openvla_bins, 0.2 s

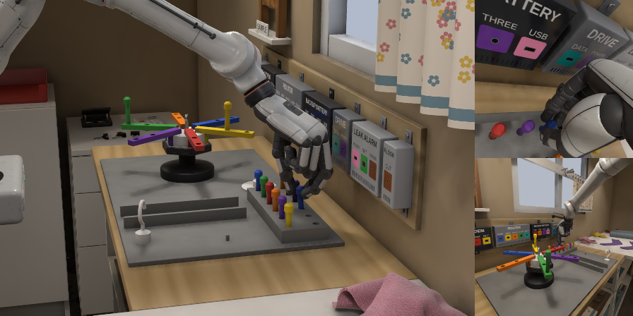R 127 58 1593, 0 96 28, 93 10 -34, 8, tips 21 50 176, 33 77 177, 9 81 178, -14 57 87, -30 56 79. Base. Camera 583, 0 -96 -28

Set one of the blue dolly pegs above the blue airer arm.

128 128 127 128 128 128 0 128 128 129 128 128 128 128 128 128 128 129 125 128 129 126 128 128 128
